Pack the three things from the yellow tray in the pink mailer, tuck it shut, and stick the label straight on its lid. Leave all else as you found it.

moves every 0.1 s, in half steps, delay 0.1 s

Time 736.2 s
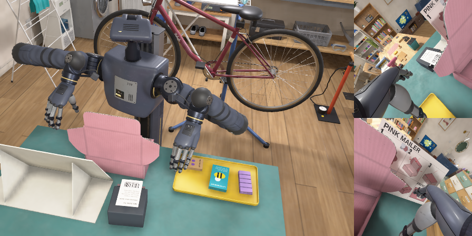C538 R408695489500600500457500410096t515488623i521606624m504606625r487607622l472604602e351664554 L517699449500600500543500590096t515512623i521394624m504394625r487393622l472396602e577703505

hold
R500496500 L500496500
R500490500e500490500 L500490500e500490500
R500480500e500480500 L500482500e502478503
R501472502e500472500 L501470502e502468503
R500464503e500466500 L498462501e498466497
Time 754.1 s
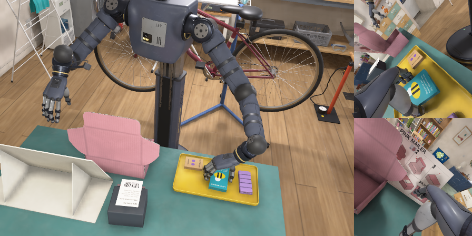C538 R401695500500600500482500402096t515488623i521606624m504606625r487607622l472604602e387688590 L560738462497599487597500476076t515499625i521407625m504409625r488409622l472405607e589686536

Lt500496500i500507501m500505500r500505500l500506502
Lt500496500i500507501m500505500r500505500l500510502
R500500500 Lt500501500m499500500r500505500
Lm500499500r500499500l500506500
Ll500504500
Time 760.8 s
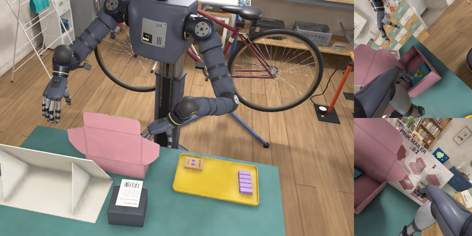C538 R401695500500600500482500402096t515488623i521606624m504606625r487607622l472604602e387688590 L499712477498599486599500483078t515500624i521407625m504407625r487407622l472406607e570694530

L598506483e554486524
L599508482e548486523
L598510480500498500500
L597512476
L597512476
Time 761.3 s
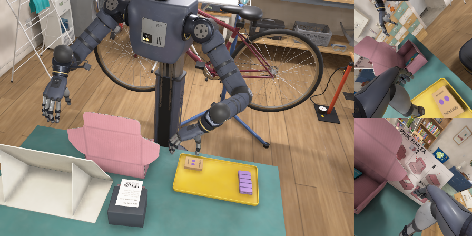C538 R401695500500600500482500402096t515488623i521606624m504606625r487607622l472604602e387688590 L527714472497599486599500484078t515500624i521407625m504407625r487407622l472406607e585690537

L596512477
L596514477
L597514476
L597514476
L597512476
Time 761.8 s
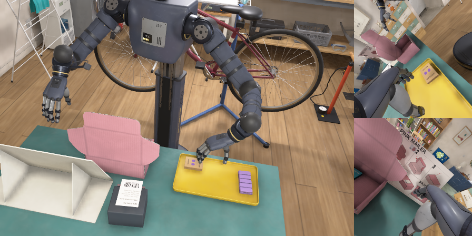C538 R401695500500600500482500402096t515488623i521606624m504606625r487607622l472604602e387688590 L554718465497599486599500484078t515500624i521407625m504407625r487407622l472406607e594684540

L596512477
L596514477500498497500
L594512478
L577510481
L557508486
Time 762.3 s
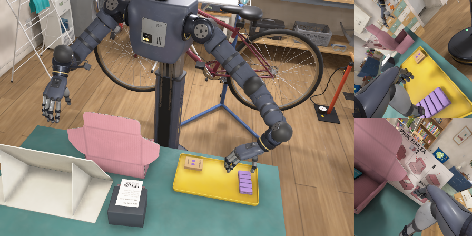C538 R401695500500600500482500402096t515488623i521606624m504606625r487607622l472604602e387688590 L580722459498599486599500485078t515500624i521407625m504407625r487407622l472406607e597677536

L530504492
L509500498
hold
hold
L497520500500498500500t500495500i500505500m500504500r500504500l500508502
